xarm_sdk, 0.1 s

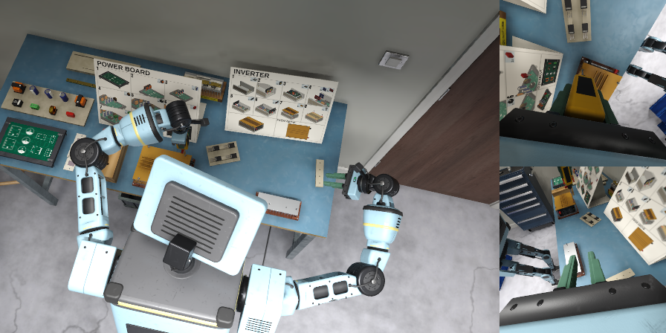R 500 -406 261, 11 81 -57, 99 -12 1, 21. L 543 141 231, 0 2 -100, -99 -11 0, 42. Base. Camera -60 -144 1738, 35 1 -94, 20 -98 6
right.set_servo_cartesian([499.9, -406.0, 261.0, 179.1, -55.1, 83.7])
right.set_gripper_position(161)
left.set_servo_cartesian([542.7, 140.6, 231.5, -179.8, 1.2, -83.6])
left.set_gripper_position(324)
base.move(0.0, 0.0, 0.0)

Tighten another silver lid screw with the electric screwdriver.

right.set_servo_cartesian([500.8, -405.9, 260.5, 179.2, -55.1, 83.6])
left.set_servo_cartesian([542.7, 140.5, 224.5, -179.9, 1.1, -84.4])
left.set_gripper_position(246)
